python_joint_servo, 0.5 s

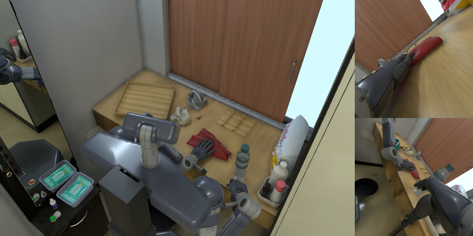R joints -50 -25 93 136 77 -100 -41, 293 -231 932, 15 15 -98, 71 67 21, 96, tips 15 -12 123, 21 105 125, 4 106 125, -13 107 122, -28 104 102. L joints 20 64 -129 88 -11 -75 123, 527 59 754, 47 1 -88, -88 -3 -47, 30, tips 56 -104 74, 27 -144 96, 5 -154 102, -18 -145 97, -40 -123 85. Torso joints 550. Base. Camera -453 -498 2235, 55 43 -72, 60 -80 -1
right.servo_j([-0.881, -0.429, 1.620, 2.377, 1.340, -1.744, -0.722])
right.gripper.move(0.096)
right.move_thumb(0.015, -0.012, 0.123)
right.move_index(0.021, 0.105, 0.125)
right.move_middle(0.004, 0.106, 0.125)
right.move_ring(-0.013, 0.107, 0.122)
right.move_little(-0.028, 0.104, 0.102)
left.servo_j([0.354, 1.117, -2.257, 1.534, -0.194, -1.304, 2.151])
left.gripper.move(0.030)
left.move_thumb(0.056, -0.104, 0.074)
left.move_index(0.027, -0.144, 0.096)
left.move_middle(0.005, -0.154, 0.102)
left.move_ring(-0.018, -0.145, 0.097)
left.move_little(-0.040, -0.123, 0.085)
torso.move(0.550)
base.move(0.000, 0.000, 0.000)

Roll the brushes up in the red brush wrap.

right.servo_j([-0.883, -0.429, 1.621, 2.376, 1.340, -1.744, -0.722])
right.move_index(0.021, 0.106, 0.124)
right.move_ring(-0.013, 0.106, 0.122)
right.move_little(-0.028, 0.105, 0.102)
left.servo_j([0.346, 1.124, -2.235, 1.495, -0.179, -1.264, 2.137])
left.move_index(0.027, -0.143, 0.097)
left.move_middle(0.005, -0.153, 0.103)
left.move_ring(-0.018, -0.145, 0.098)
